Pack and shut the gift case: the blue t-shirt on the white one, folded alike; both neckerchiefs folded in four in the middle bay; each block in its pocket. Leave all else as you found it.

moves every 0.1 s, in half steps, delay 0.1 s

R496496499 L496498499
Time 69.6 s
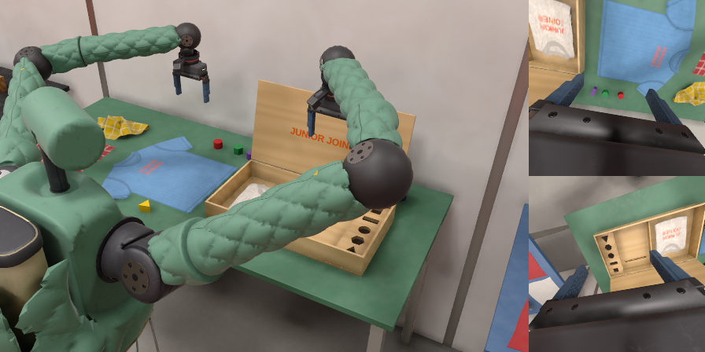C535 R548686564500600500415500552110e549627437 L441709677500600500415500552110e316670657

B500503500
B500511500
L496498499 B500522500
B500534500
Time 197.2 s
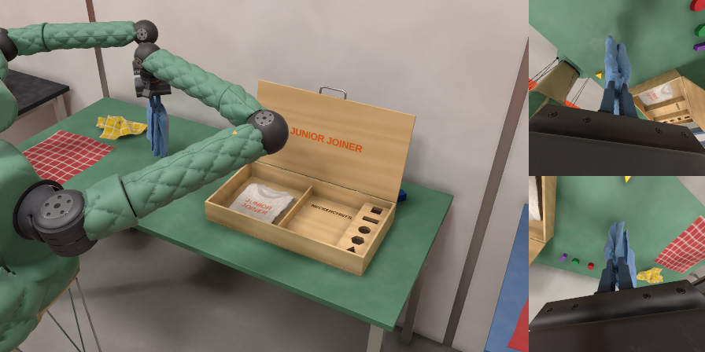C535 R412712659496597524402501480007e503676559 L404712687506597476598499520009e275667695

L499496497
hold
L501496496
L501496496
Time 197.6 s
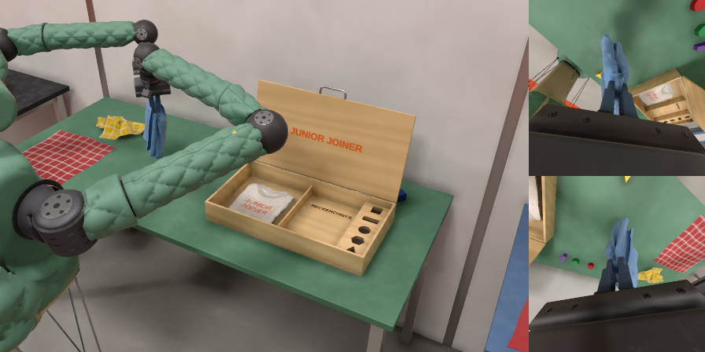C535 R412712659496597524402501480007e503676559 L405712687506597476598499520009e275667695

hold
hold
hold
hold
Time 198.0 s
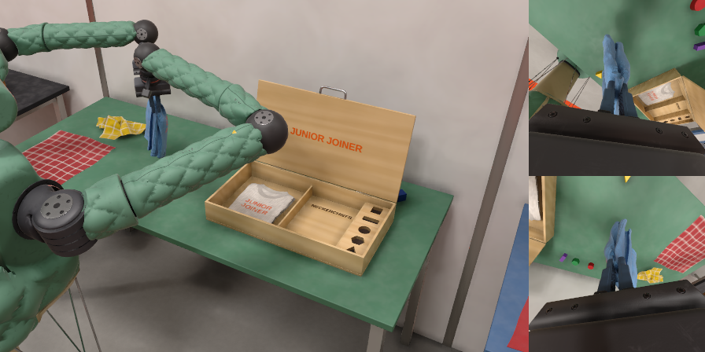C535 R412712659496597524402501480007e503676559 L405712687506597476598499520009e275667695

R526494493500490500500e511512483 L517492489500490500500
R552490487501480498500e520516463 L534490482501480498500
R567490482501478498500 L545490475501478498500e541488496
R567490482501478498500 L545490475501478498500
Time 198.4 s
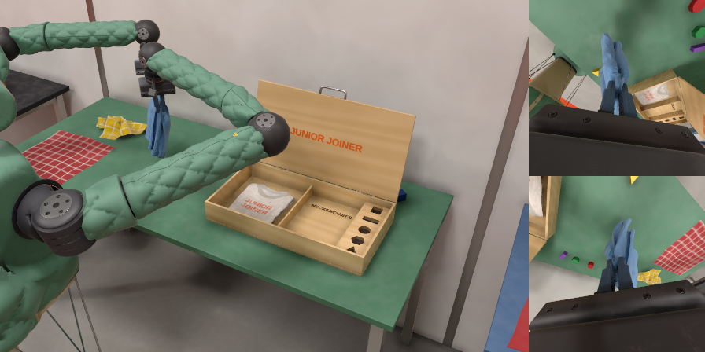C535 R421711657494597524405502469007e506677551 L411711684509597477595498531009e279665694

R568490485501476498500 L547490476501476498500
R568492485501476498500 L547492476501478498500
R569494486499478497500 L550492475501478496500e551492495
R569492486499478497500 L551492474502478497500e550488493
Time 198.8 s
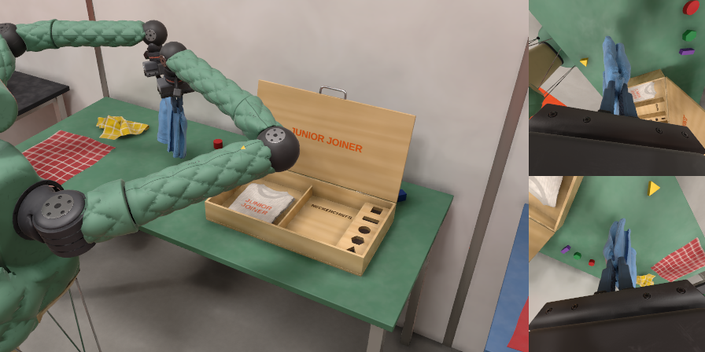C535 R434710655492597523411503455007e511682541 L420710680513597479590497544009e287661693

R568490485501478498500 L551490474501478498500e553490492
R568492485501480498500 L551492474501478498500e556494491
R569494486502482497500 L551494474501480498500e556496491
R567496486502482497500 L551494474502480497507e557496490
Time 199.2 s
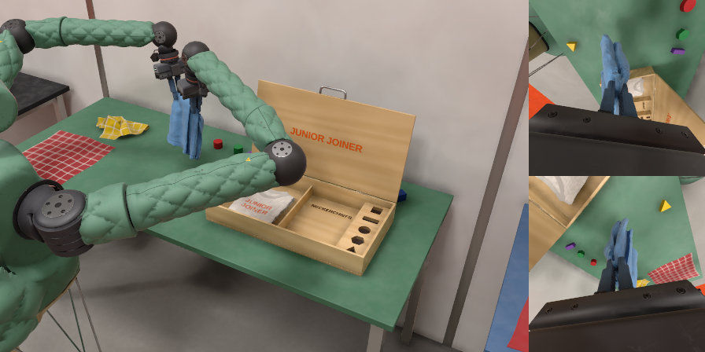C535 R452709652489597522420505441007e514685531 L433709674518597483580496559009e297657690

R567494486501480498500 L552494472502480497500e561494488
R566494484501482498500 L552494472502482497500e562494486
R566494484502484497500 L555494472502484497500e565496485
R566494484502484497500 L556494473502486497500e569498483
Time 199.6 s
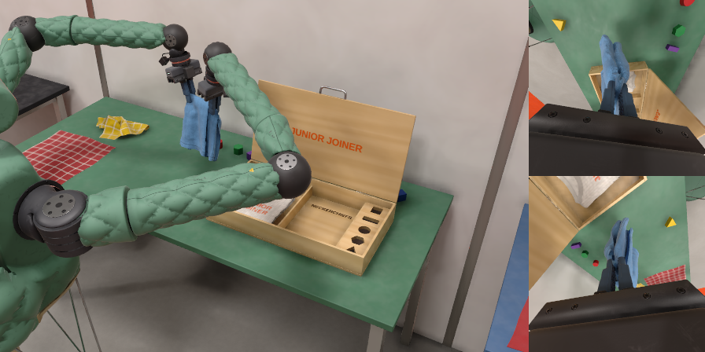C535 R465709649487597522427506432007e516688522 L444708669521597487573494568009e307654687

R567496482502484497500 L559496472502486497500e568498480
R567498482502488497500 L558498471502486497500e568502480
R567498482502488497500 L559498469502486497500e570500477
R565500481502488497500 L558500471502486497500e569502476
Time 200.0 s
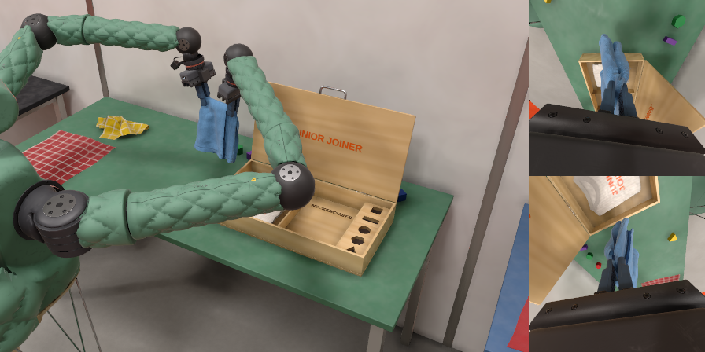C535 R481709645487597522435508424007e518690515 L458708663523597490565492576009e320651682

R565502481505486496500 L558502471502486497500e573504474
R565502481505488496500 L558502471503488495500e570506474
R565502481502488497500 L558502471505488496500e572506471
R566504479502490497500 L560504470505488496500e577508467
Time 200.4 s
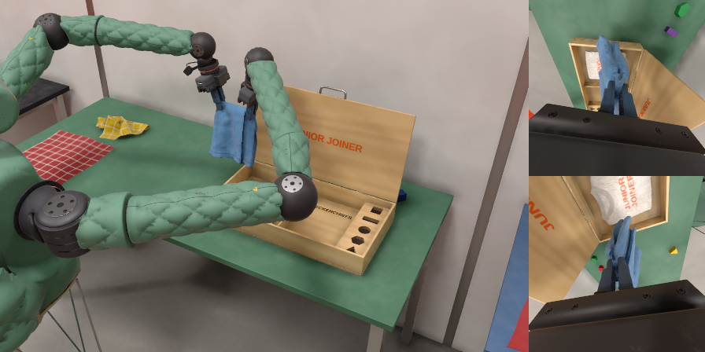C535 R498710641486596523444512418007e518693508 L473710656526596496556488582009e332649676

R566506479505490496500 L562506471505490496500e578512465
R562506479505492496500 L560506470505492496500e575514466
R555506479504494498500 L551508474e569518469
R547506483504496498500 L545506479502496497500e562520471
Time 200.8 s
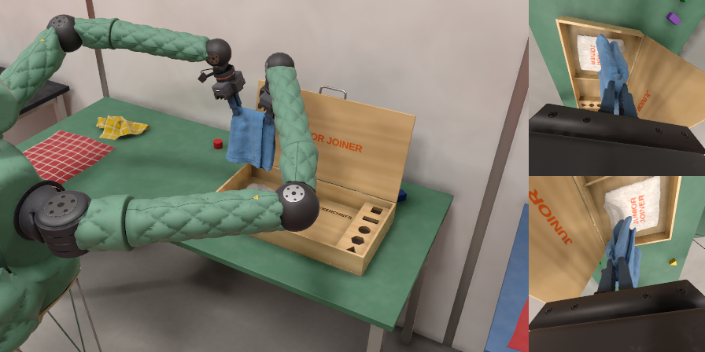C535 R512712637487596525449515415007e519695502 L486712650528596500552485584009e345649670

R536504485502498497500 L534504484502498497500e552522477
R521502490502500497500 L522502488502498497500
R509498494 L509500494
L499496497501500498500
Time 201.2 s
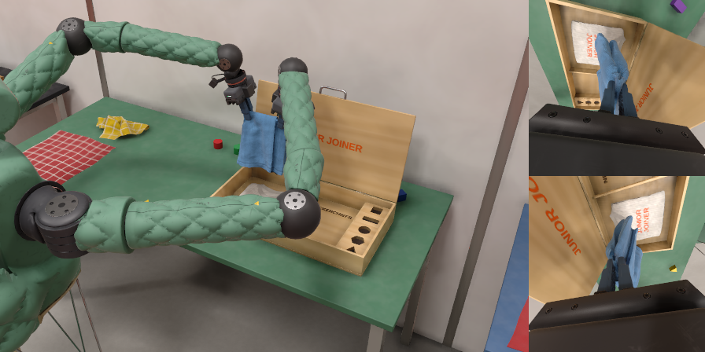C535 R518714635488596527450517415007e519696498 L492713648529596502550483585009e350650666

hold
hold
R498498499
L498498499
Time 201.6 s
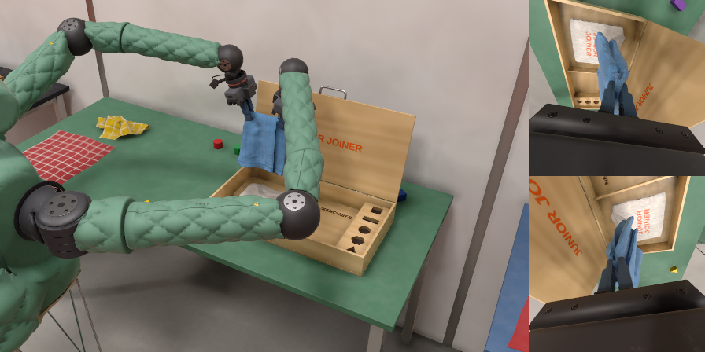C535 R518713634488596527450518415007e519696498 L492713648530595502550483585009e350650666

R497496501 L497498501
L494498501
hold
R496496499
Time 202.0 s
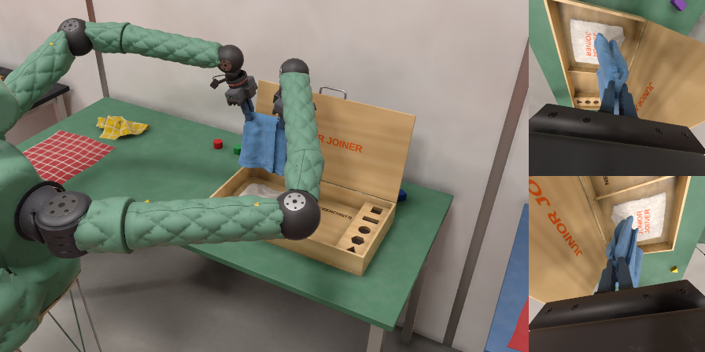C535 R518714635488596527450518415007e519696498 L492713648530595502550483585009e350650667

hold
hold
hold
hold
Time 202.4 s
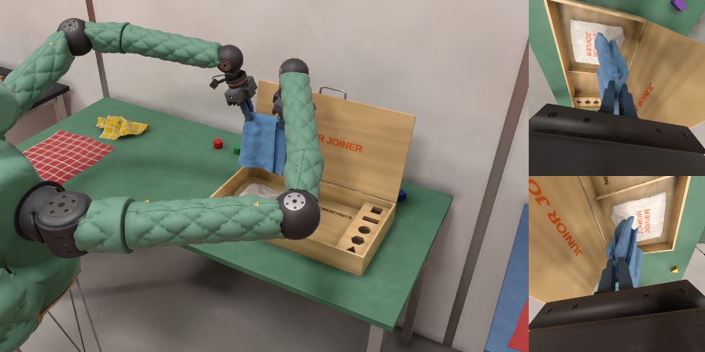C535 R518714635488596527450518415007e519696498 L492713648530595502550483585009e350650667

hold
hold
L497496501
hold
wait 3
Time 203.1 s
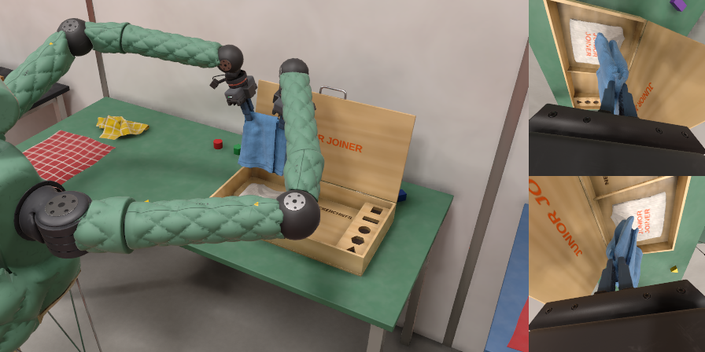C535 R518714635488596527450518415007e519696498 L492713648530595502550483585009e350650667

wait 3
R499498502503498499500 L497498501503500499500
R499502504507498497500 L498502503507500497500
R499504504509500494500 L499504504509500494500
R499506504513500492500 L500506507513500492500
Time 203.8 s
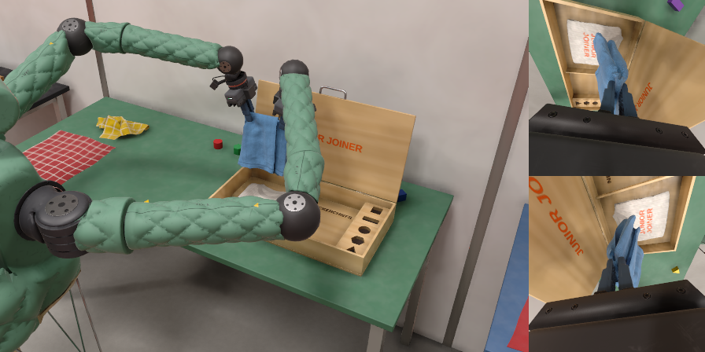C535 R519715636490594532451523416007e519697497 L493715649532594506550477584009e350649666

R500508507516500491500 L499508509516500491500
R502510508516500491500 L500510507516500491500
R502512511516500491500 L502512508514498490500e514498490
R502514511516500491500 L503516509517498489500
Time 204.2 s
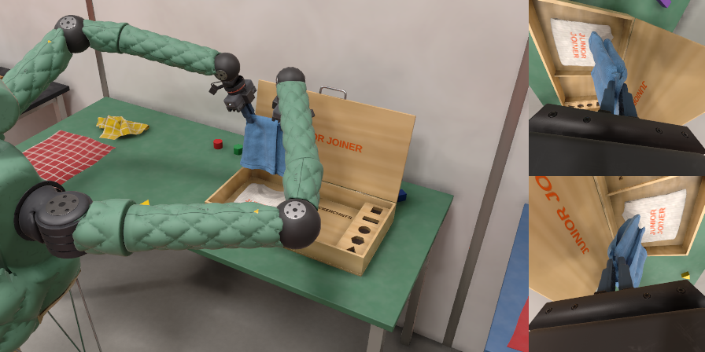C535 R520718638496591541452534419007e519699493 L494718651537591515548467581009e349646665

R502516508517500489500 L502516511517500489500
R502516508517500489500 L502516508516500491500
R502520508516500491500 L502518508516500491500
R502520508516500491500e499510487 L502522508517500489500
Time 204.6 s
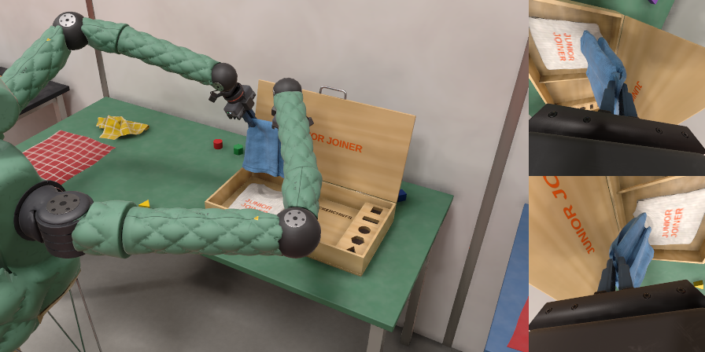C535 R521723640502585552455548424007e519703488 L495723653544585527545452576009e349643663

R502522508516500491500 L502524508515500488500e520504487
R499524509517500489500 L500526507516500491500
R502528508516500491500 L500526507516500491500
R503532507516500491500 L502530508516500491500
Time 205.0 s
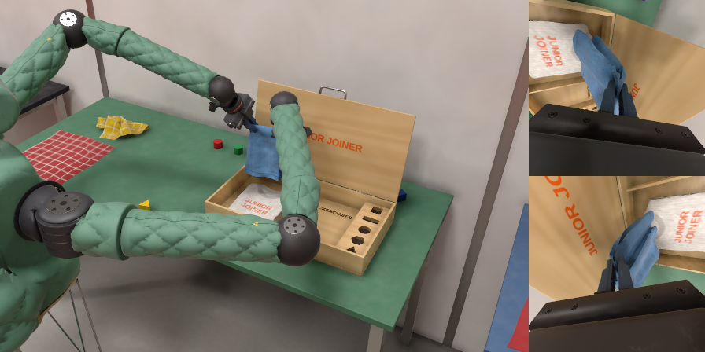C535 R522730642508578562459559431007e518705483 L496729655550578537541441569009e351641661

R502530508514500490500 L502530508514500490500
R498526506512500493500 L500528507513500492500
R498520503509500494500 L498522503509500494500e524516492
R499512502506500494500 L497512501505500496500
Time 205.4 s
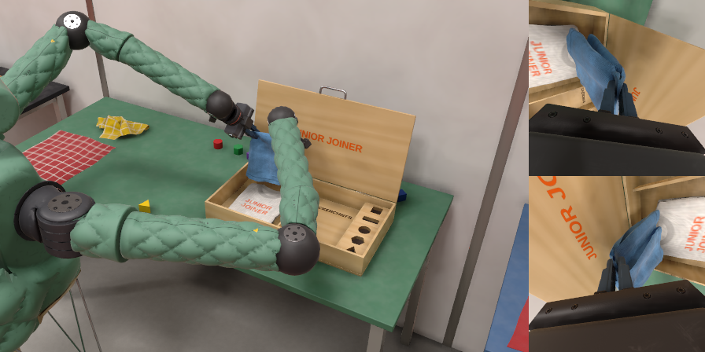C535 R522735643511573567462566435007e518708480 L497735656554573542538434565009e353642659

R498504499504500498500
L496498499
R497496501
hold
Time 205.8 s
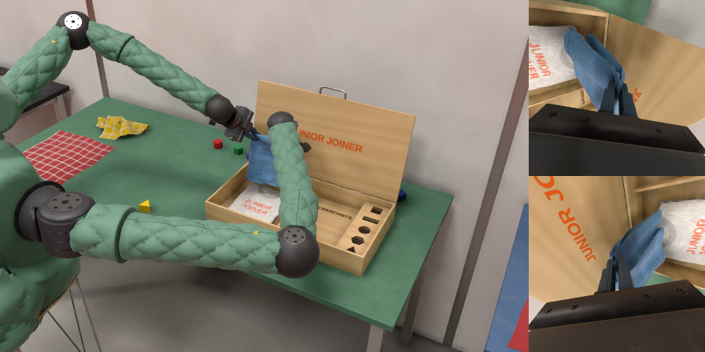C535 R523736643512572568462567436007e518708480 L497736656554572543538433564009e354642659

hold
hold
R496494499
L496494499
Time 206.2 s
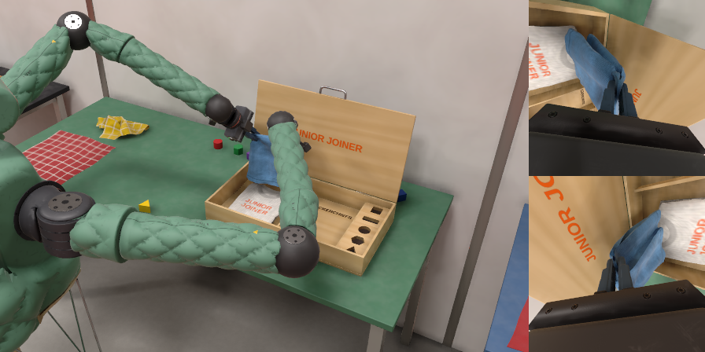C535 R522736643512572568462567436007e518708480 L497736656554572543538434564009e354642659

R496494499
hold
hold
hold
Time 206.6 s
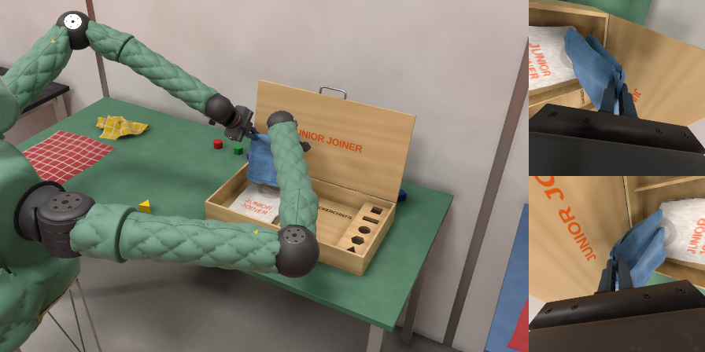C535 R522736643512572568462567436007e518708480 L496736656554572543538434564009e354642659

hold
hold
hold
hold
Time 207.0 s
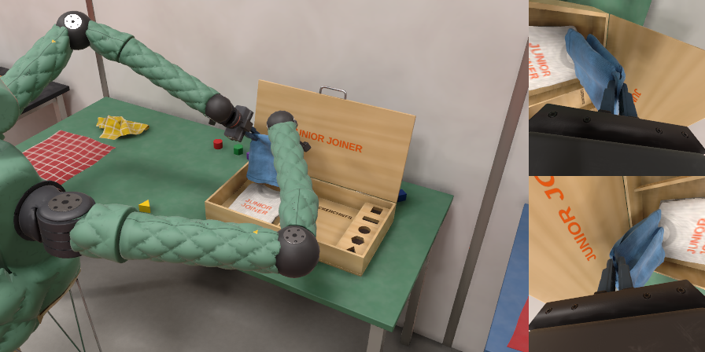C535 R522736643512572568462567436007e518708480 L496736656554572543538434564009e354642659

hold
hold
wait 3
R499500504501500498500 L499502504503500499500
R503506509502500497500 L503506509504500498500
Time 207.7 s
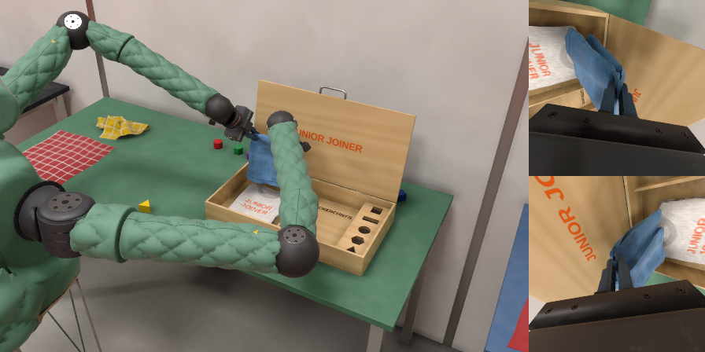C535 R522736644512572569462567436007e518708480 L497736657554572543538433564009e354642659

R506514516504500498500 L506514516505500496500
R508518520505500496500 L508518520505500496500
R508524517505500496500 L507524519505500496500
R504528512504500498500 L504528512e527532499
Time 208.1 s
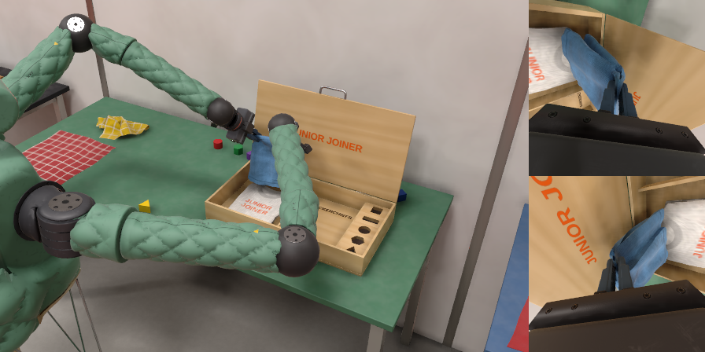C535 R524740647513570570464569438007e518710482 L499740660555570545537431562009e356646660

R496530502 L497530501
R492530490 L492530490503500499500
R487526480501500498500 L486528481
R482518473 L482518473
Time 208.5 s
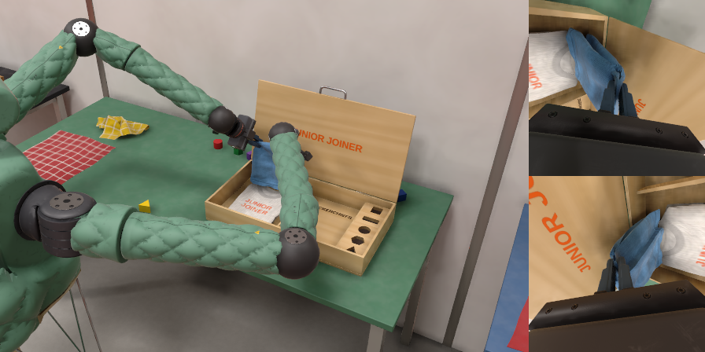C535 R524748646514569571464570439007e518712480 L498748659556569547536429561009e358649660

R479512470 L478512468
R477508466 L477510466e514510493
R479506467 L478508464e516508491
R480508465 L480508465e514508493
